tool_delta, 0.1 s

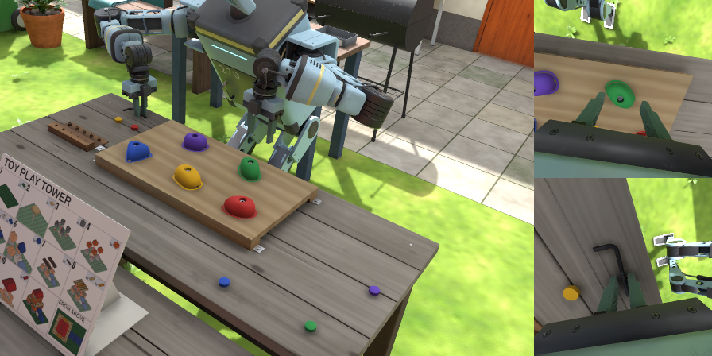R -362 872 1709, 0 100 0, 70 0 72, 18. L 50 729 1357, 0 100 0, 75 0 -66, 62. Base. Camera 1684, 5 54 84, 100 -9 0

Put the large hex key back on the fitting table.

R500501497500500500501 L500500500 B500500500
